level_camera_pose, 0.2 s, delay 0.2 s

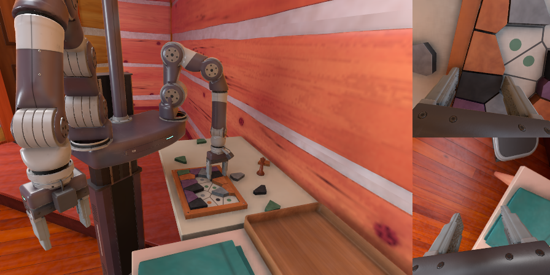R -269 363 349, -1 100 1, 60 0 80, 65. L 83 575 935, 3 100 -6, -90 0 -43, 74. Base. Camera 614, 2 38 93, 100 -5 0
R433591337499600501560500580065 L521644484503600494410500457074 B500500500

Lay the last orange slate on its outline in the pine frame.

L522638489503600494408500460078
